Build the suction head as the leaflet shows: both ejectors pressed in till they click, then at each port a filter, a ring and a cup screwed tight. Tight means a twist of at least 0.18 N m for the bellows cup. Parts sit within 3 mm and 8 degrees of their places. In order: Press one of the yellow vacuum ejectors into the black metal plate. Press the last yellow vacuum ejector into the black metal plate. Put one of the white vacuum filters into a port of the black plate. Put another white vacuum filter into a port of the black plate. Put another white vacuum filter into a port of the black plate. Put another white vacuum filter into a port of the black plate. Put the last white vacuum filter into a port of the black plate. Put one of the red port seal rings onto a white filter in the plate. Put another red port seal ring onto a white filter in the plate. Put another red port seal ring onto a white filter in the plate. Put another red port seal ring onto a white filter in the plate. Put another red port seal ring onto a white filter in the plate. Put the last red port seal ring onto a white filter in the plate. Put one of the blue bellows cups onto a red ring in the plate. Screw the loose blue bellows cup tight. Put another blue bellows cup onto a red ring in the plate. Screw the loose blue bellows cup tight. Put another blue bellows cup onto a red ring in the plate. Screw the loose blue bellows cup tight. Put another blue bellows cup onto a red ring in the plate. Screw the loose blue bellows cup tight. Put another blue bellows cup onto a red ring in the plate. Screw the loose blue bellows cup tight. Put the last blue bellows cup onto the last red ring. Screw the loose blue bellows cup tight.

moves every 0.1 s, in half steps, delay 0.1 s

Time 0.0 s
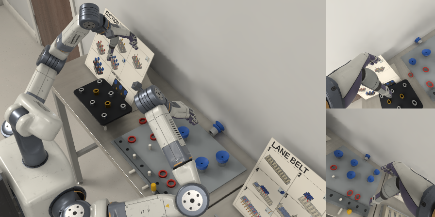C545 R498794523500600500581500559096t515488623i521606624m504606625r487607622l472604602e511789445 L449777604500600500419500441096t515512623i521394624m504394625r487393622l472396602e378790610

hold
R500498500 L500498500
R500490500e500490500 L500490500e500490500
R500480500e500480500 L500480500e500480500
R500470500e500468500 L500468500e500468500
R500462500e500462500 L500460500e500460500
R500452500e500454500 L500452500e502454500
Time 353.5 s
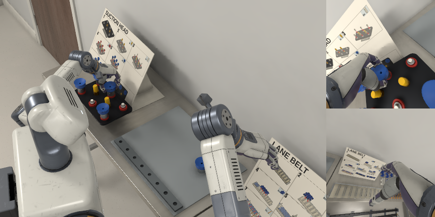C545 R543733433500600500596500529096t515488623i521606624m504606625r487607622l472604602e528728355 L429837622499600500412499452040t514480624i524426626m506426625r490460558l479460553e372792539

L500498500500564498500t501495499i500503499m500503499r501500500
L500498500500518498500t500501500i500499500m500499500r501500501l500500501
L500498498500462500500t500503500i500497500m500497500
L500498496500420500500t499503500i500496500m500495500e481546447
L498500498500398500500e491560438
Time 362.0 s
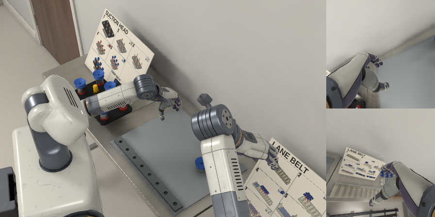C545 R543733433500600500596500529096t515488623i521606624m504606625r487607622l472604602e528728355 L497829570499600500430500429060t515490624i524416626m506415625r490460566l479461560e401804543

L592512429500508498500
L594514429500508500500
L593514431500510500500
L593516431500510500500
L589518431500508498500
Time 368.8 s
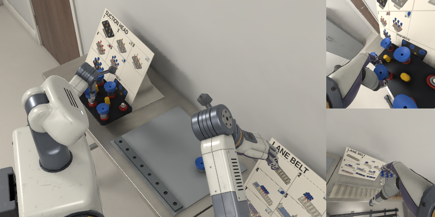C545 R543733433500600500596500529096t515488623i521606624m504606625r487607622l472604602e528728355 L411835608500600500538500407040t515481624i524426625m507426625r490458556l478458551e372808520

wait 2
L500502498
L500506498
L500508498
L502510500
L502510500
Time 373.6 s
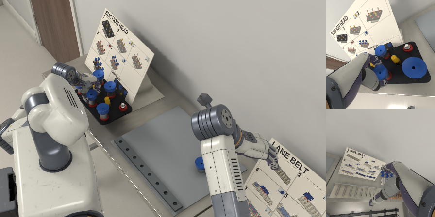C545 R543733433500600500596500529096t515488623i521606624m504606625r487607622l472604602e528728355 L411837608499600500431499427039t516479624i524426625m507425625r490460560l479461554e356794521

L500496502500566496500t500495499i500503499m500503499r500500501l500499500
L500496502502518498500t500501500i500498500m500499500l500500501
L500498500500462500500t500502500i500496500m500496500e501526472
L500498498500418500500t500502500i500496500m500496500e509550447
L502500498500394500500
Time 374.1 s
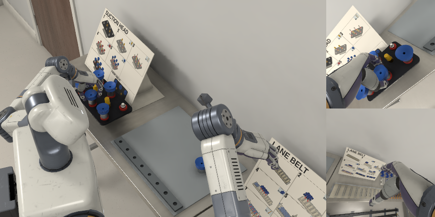C545 R543733433500600500596500529096t515488623i521606624m504606625r487607622l472604602e528728355 L411837608500600500418500442045t515482624i524423625m507422625r490460561l479460554e358796520

L502500500502390500500m500499500e532558458
L502502502500386500500t500502500r500500502l501500502
L502500502500384500500r500499503l501501502
L502498502500384502500t499502500r500499503l501501503
L500500500500380502500r500500502l500500502
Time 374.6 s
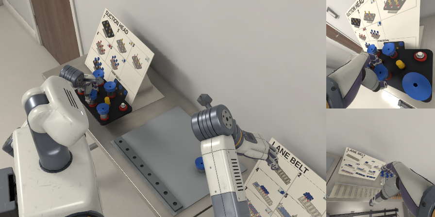C545 R543733433500600500596500529096t515488623i521606624m504606625r487607622l472604602e528728355 L411837608501600500503500400048t516484624i524421625m507421625r490460563l479461556e372811515

L500500500500382502500r500500502l500500502
L502500500500384502500t500496500i500503500m500504500r500500502l500500502
L502498502500420504500t500495500i500505500m500505500l500500502
L500500500498468504500m500505500
L498500500498530502500t500496500i500499500m499500500
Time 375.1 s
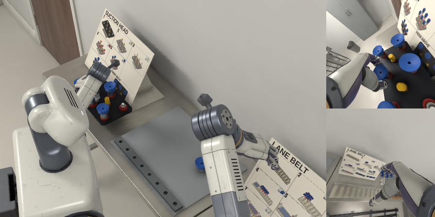C545 R543733433500600500596500529096t515488623i521606624m504606625r487607622l472604602e528728355 L411836608501600501577500436044t515483624i524423625m507423625r490459566l479461559e392817522

L498500498500580500500t500495499i499502500m500503499e422488466
L498500498500610500500t501487498i499506499m500506498r500500498l500499498
L498500498500618500500t501480496i499510499m500511497r500500497l501500497
L500500500500618500500t500480496
L500500500500616498500t500480495i499511498m500512497r500500497l501499497
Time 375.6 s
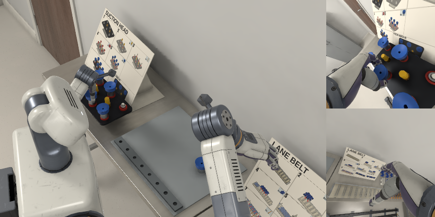C545 R543733432500600500596500529096t515488623i521606624m504606625r487607622l472604602e528728355 L411837608499600500522500403040t516480624i524425625m506424625r490459564l479461558e375812516

L498500500500616498500t500480495r500500497l501500497
L498498500502614498500
L500498500502610498500r499500497l500500498
L500498500500608498500i499510498
L500498502500582496500t500491499i499504500m500505499r500500499
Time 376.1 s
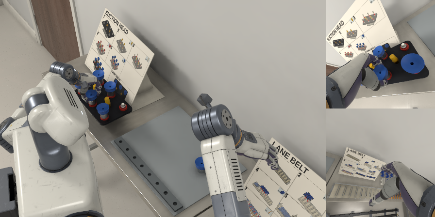C545 R543733433500600500596500529096t515488623i521606624m504606625r487607622l472604602e528728355 L411837608499600500423499436039t515479624i524426625m507425625r490460560l479460554e357793522

Lt501500500i500499500m500499500r501500501l501500501
L502498500500484500500t500502500i500497500m500497500
L500500498500436502500t499503500i500496500m500496500e494522460
L500500498500406500500
L502500500502394500500m500499500
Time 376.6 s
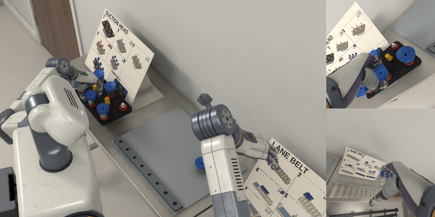C545 R543733433500600500596500529096t515488623i521606624m504606625r487607622l472604602e528728355 L411837608499600500419499442045t516483624i524423625m507422625r491460560l480460554e357793522

L502500502502392500500t500502500r499500502l500500502e534556466
L502500502502388500500r499500503l500500503
L500500502500384500500r499500504l500500504
L500500500500384502500r500500502l500500502
L500500500500382502500r500500502l500500502
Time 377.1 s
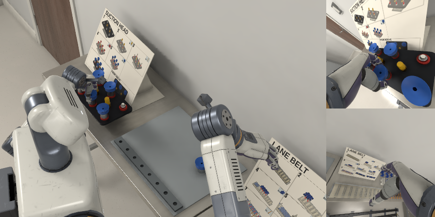C545 R543733433500600500596500529096t515488623i521606624m504606625r487607622l472604602e528728355 L411837608501600500501500400049t515485624i524422625m507421625r490460563l479461557e367807515

L502500500500382502500i500499500r500500502e605532549
L502498502498396502500t499495500i500505500m500505500
L500498502498438502500
Lm500505500
Lt500499500i500501500m500501500
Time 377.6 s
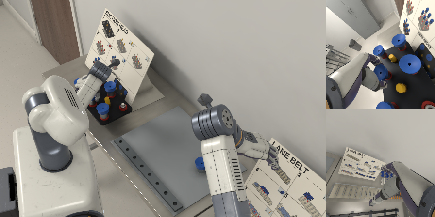C545 R543734433500600500596500529096t515488623i521606624m504606625r487607622l472604602e528728355 L411837608501600501578500438043t515482624i524425625m507424625r490460566l479461559e390815524

Lt501491499i499504500m500504499r500500499l500500499
L500500498t502482497i499508499m499507498r500500497l500500497
Lt502478495i499511498m499510497
Lr500500497
L500500500500532500500t502478495i499513497m500511497r500500497l501499498
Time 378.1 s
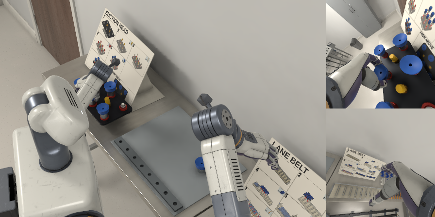C545 R543733433500600500596500529096t515488623i521606624m504606625r487607622l472604602e528728355 L411837608500600500578500438040t515480624i524425626m506425625r490460563l479460557e390815524

L500500500500578500500l501499498
L498500500500608500500m500511497r500500497l501499498e400474455
L500500500500616500500r500500497l500500498
L500500500500616500500
L502502500500616498500r500499497l500500498
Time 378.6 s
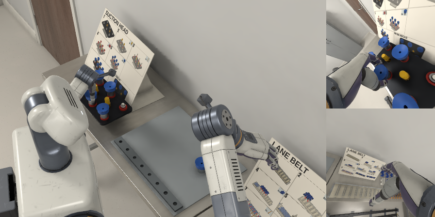C545 R542733432500600500596500529096t515488623i521606624m504606625r487607622l472604602e528728355 L411837608499600499515500401039t515480624i524425625m506426625r490460559l479460554e369808516

L500500500500614498500
L500500498500610496500
L500500500500606498500r499499499l500499499
L500500500500604498500
L502500498500588498500t501487498i499507499m500506499
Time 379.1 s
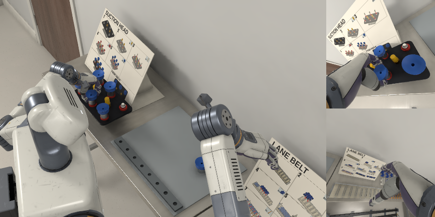C545 R542733433500600500596500529096t515488623i521606624m504606625r487607622l472604602e528728355 L411837608499600500426499433039t515480624i524426625m506426625r490458557l479459552e355791522

L502500498500550498500t500498500i500501500m500501500r501500500l500501500
L502500498500500498500t500502500i500498500m500498500
L500500498500446500500t500503500i500496500m500496500e506540462
L500500498500408500500t501503500i500495500m500495500e511560443
L502500500502394500500i500497500
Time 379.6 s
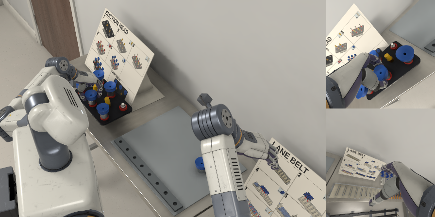C545 R543733433500600500596500529096t515488623i521606624m504606625r487607622l472604602e528728355 L411837608500600499421500438045t514483625i524423625m506423625r491458557l478460552e357796519

L502500502502392500500t500503500i500499500m500499500r500501501l501500501e534556462
L500500502502390500500t500501500r500502503l501501503
L500500502500386500500r499501506l500501503
L502498502500382502500r499500504l500501506
L502498502500382502500r499501503
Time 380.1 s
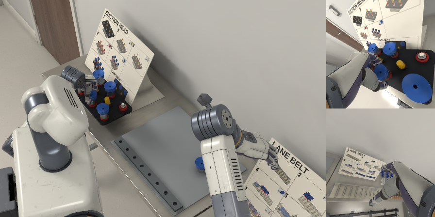C545 R543733433500600500596500529096t515488623i521606624m504606625r487607622l472604602e528728355 L411837608501600500497500400050t514486625i524421625m506421625r491460560l479460554e367808514

L502498502500382502500r500500502
L500498502500388502500t500495500i499505500m500505500r500500504l500500502
L500498500500426502500
L500500500500480504500t500495500i500505500m500505500e513498513
L498500498498542502500t500495500i500499500m501500500
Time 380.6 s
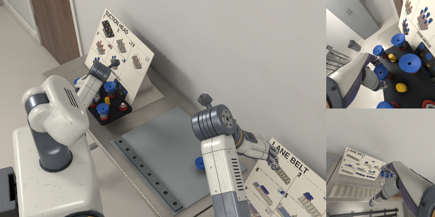C545 R543734433500600500596500529096t515488623i521606624m504606625r487607622l472604602e528728355 L411837608501600501578500438043t515482625i524424625m506424626r490460566l478461559e391816523

L498500498500588500500t501493499i500503500m500504499
L498500498500612500500t501485497i499507499m500508498r500500497l501499498e396474455
L498498500500616500500t501479495i499512498m499511497
L498498500500618500500t500480495m500511497r500500497l501499497
L498498500502618498500t500479495i499513498m500513497r500500497l501500498
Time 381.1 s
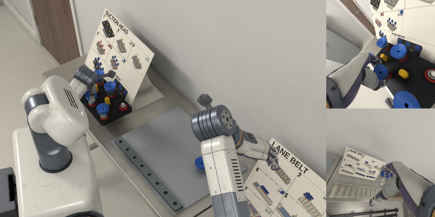C545 R543733432500600500596500529096t515488623i521606624m504606625r487607622l472604602e528728355 L411837608499600499519499402040t516479624i524425626m506424625r490460564l479460558e373811516

L500498500502614498500r500500497l500500498
L500498500502610498500r500500497l500500498
L500498502500608498500e470440542
L500498502500608498500t501481496i499510498m500511497r500500498l500500498
L500496502500578496500t500491499i499505500m500505499r500500499l500500499
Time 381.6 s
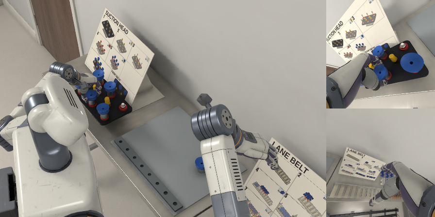C545 R542733433500600500596500529096t515488623i521606624m504606625r487607622l472604602e528728355 L411837608499600500428499430039t515479624i524426626m506425626r490460560l479460555e356795520

Lt500500499i500499500m500499500r500500501l500500501
L500498500502478500500t500502500i500497500m500497500e501516482
L500498500502428502500t500503500i500495500m500495500e508546452
L500500498500398500500t500504500i500495500m500495500r500500502l500500502e517560441
L502500500500390498500m500498500r500500503l501501503
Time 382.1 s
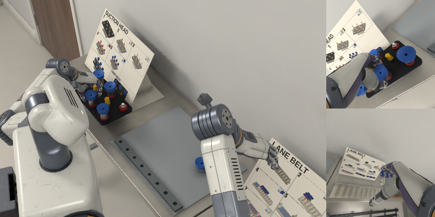C545 R543733433500600500596500529096t515488623i521606624m504606625r487607622l472604602e528728355 L411837608500600500426500432046t515483625i524422626m506421626r490460561l478460555e359798518

L502500500500388500500t500502500r500499503e546562468
L502500502502386502500i500500499r500499503l501501502
L502500502500384502500r500500502l500500502
L500500502500382502500i500501500r500500502
L500500500500382502500
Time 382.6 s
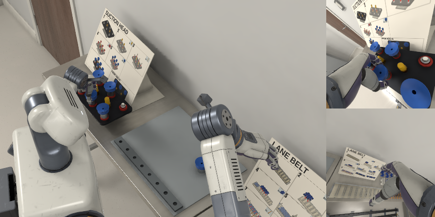C545 R543733433500600500596500529096t515488623i521606624m504606625r487607622l472604602e528728355 L411837608501600500508500400051t515486625i524420625m506420626r490460565l479461558e372811514

L500500500500384502500
L502498500500408502500t500495500i500505500m500506500e584510546
L502500500498454502500i500505500
L498500500498512502500t500495500i500506500m500506500
L498500500498568502500t500495500i499500500m500501500
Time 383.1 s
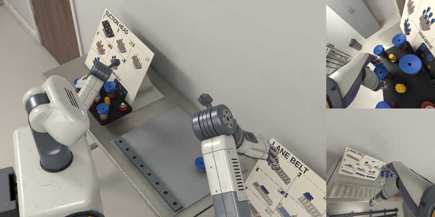C545 R543734433500600500596500529096t515488623i521606624m504606625r487607622l472604602e528728355 L411837608501600501578500438044t515483625i524424626m506424626r490460566l479461559e393817523

L498500498500602502500t500495499i499503499m500503499e404480457
L500500498500614500500t501487498i499506499m500506498r500500498l500500498
L500500498500618498500t501480495i499511498m500511496r500500497
L500500500500620498500t500479495i499512498m500512496l501500497
L500500500500616498500t500479495i499513498m500513497r500500497
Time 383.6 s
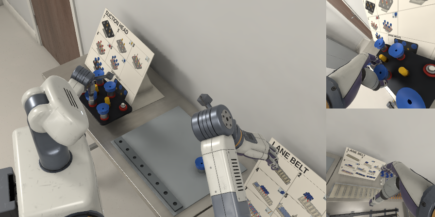C545 R543733432500600500596500529096t515488623i521606624m504606625r487607622l472604602e528728355 L411837608499600499508499400040t516480624i524425625m506425625r490460564l479461558e372811515

L500500500502614498500m500512497r500500497l501499498
L500498500502612498500t501479495i499512498l500500498
L500500500500610498500r499500497l500500498e483446551
L500498500500592498500t501487498i499507499m500507498r500500499
L500498500500552498500t500498500i500501500m500501500r500500501l500500501
